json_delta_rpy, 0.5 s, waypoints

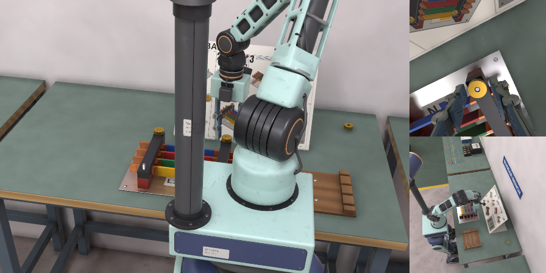R 406 112 89, -1 0 -100, -19 -98 1, 40. Base. Camera -785 10 860, 83 12 -55, 16 -99 3

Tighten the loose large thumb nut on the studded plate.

{"arm": {"position": {"x": 0.4, "y": -0.1, "z": -0.7}, "rotation": {"roll": 0.0, "pitch": -0.2, "yaw": 36.5}, "grip": 0.12}, "base": {"forward": 0.1, "left": -0.3, "turn_left": 0.0}}
